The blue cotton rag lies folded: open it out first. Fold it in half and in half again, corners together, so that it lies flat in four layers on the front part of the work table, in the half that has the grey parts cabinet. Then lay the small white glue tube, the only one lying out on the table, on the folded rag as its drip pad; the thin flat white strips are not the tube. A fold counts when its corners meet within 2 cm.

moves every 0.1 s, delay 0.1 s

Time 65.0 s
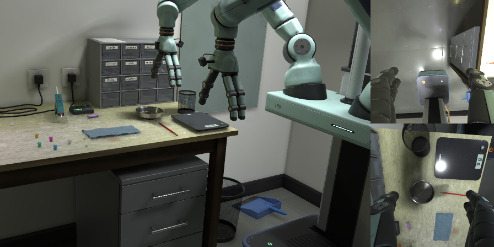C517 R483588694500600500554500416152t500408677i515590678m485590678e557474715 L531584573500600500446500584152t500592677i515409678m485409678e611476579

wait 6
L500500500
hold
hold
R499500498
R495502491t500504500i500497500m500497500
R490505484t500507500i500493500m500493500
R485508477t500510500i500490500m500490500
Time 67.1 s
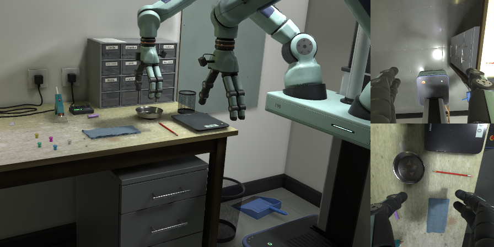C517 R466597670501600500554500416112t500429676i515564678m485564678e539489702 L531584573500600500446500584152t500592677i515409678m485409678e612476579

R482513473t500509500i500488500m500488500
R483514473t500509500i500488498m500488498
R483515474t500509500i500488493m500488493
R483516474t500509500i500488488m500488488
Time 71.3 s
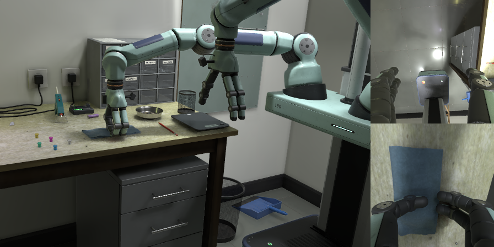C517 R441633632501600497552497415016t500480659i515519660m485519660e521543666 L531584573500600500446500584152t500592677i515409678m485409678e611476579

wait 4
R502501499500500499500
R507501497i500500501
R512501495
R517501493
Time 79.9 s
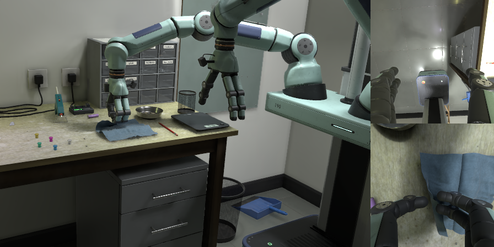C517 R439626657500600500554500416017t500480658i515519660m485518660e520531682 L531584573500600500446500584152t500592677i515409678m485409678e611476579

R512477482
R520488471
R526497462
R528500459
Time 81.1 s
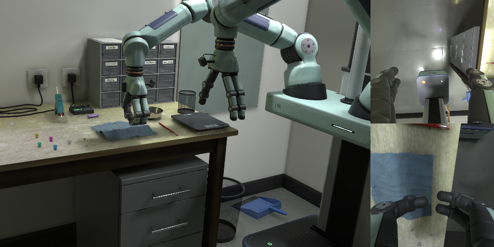C517 R459618624500600500554500416017t500480658i515519660m485518660e527513669 L531584573500600500446500584152t500592677i515409678m485409678e611476579

R501508502
R502517504
R502525505500499500500e494512505
R501526505
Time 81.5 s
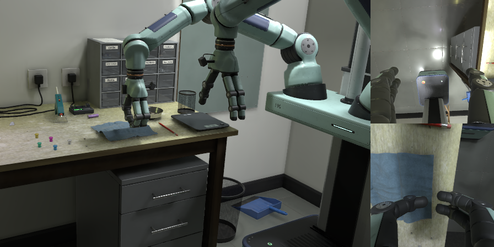C517 R460620625500600500554500416017t500480658i515519660m485518660e526514670 L531584573500600500446500584152t500592677i515409678m485409678e611476579

R501523503
R500517501
R500511499
R500507500
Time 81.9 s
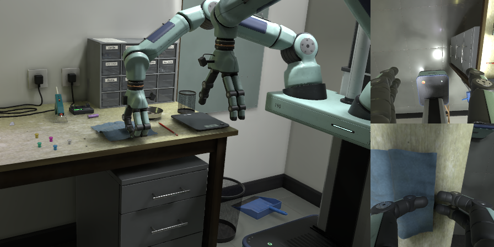C517 R460631626500600500555500416017t500480658i515519660m485518660e524520671 L531584573500600500446500584152t500592677i515409678m485409678e611476579

hold
hold
hold
Rt500503500i500498500m500498500
Rt500506500i500495500m500495500
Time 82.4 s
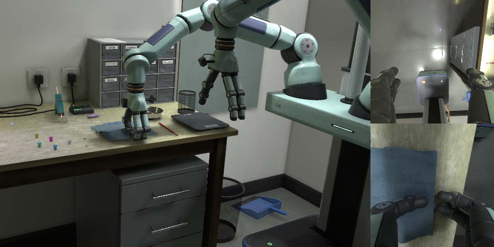C517 R460633626500600500554500416017t500480658i515519660m485518660e524521671 L531584573500600500446500584152t500592677i515409678m485409678e611476579

hold
Ri500495500m500495500
Rt500503501i500495500m500495500
Ri500495500m500495500
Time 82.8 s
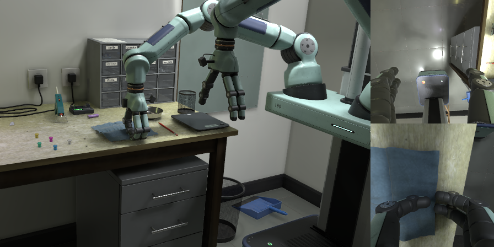C517 R460633626500600500554500416006t500485658i515514660m485513660e524521671 L531584573500600500446500584152t500592677i515409678m485409678e611476579

Rt500503500i500495500m500495500
Rt500504500i500495500m500495500
Rt500504500i500495500m500495500
Rt500504500i500495500m500495500
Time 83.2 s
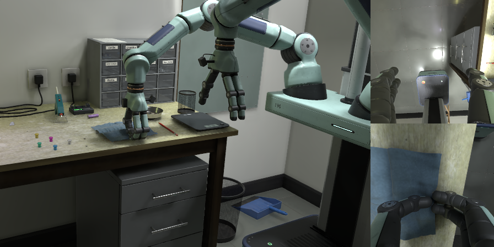C517 R460633626500600500554500416000t500489659i515508660m485508660e524520671 L531584573500600500446500584152t500592677i515409678m485409678e611476579

Rt500504500i500495500m500495500
Rt500504500i500496499
Rt500500499i500498499m500499499
Rt500502498i500496497m500497498
Rt500504497i500495497m500496497
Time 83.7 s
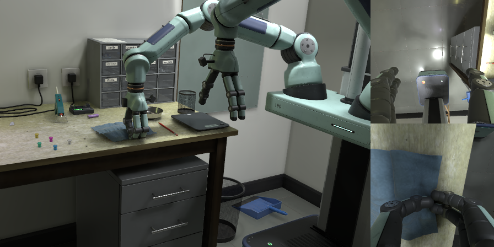C517 R460633626500600500554500416000t500491659i515505661m485505661e524520671 L531584573500600500446500584152t500592677i515409678m485409678e611476579

hold
Rm500496498
hold
hold
R499492501
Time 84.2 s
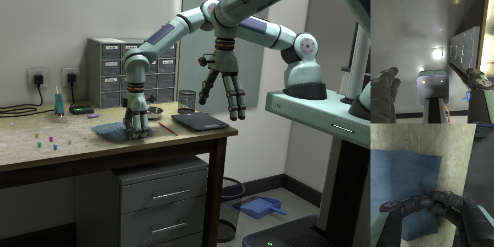C517 R460633626500600500554500416000t500491658i515504660m485504660e524520671 L531584573500600500446500584152t500592677i515409678m485409678e611476579

R498483503
R496475506
R494473509
R491475512
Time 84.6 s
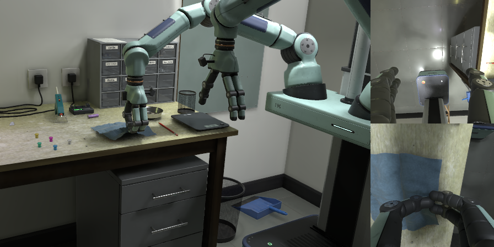C517 R459625628500600500554500416000t500492658i515502660m485504660e525517672 L531584573500600500446500584152t500592677i515409678m485409678e611476579

R489478515
R487481519
R486484521
R485489522
